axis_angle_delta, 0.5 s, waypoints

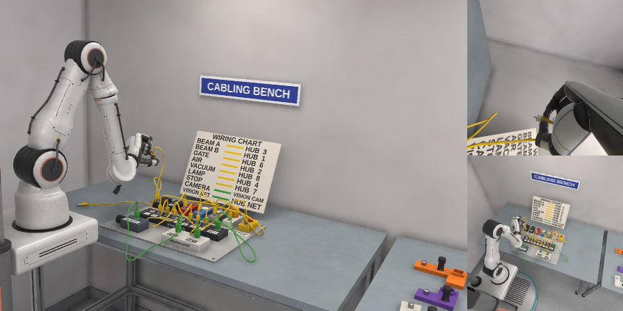R 638 45 237, 97 -16 -21, 24 81 53, 0, tips 26 51 154, 26 80 156, 9 64 89, -15 61 79, -32 60 72. Base. Camera -796 -1127 671, 85 48 -22, 50 -87 6

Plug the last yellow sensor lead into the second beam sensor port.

position: 2.1 -6.1 -3.6; rotation: -0.22 0.43 -0.88 35.4; gripper: 0.0; thumb: 0.4 2.4 -1.3; index: 0.5 -2.0 -1.2; middle: 0.0 0.0 -0.1; ring: 0.0 0.0 -0.1; little: 0.1 0.0 0.0
base: 0.0 0.0 0.0
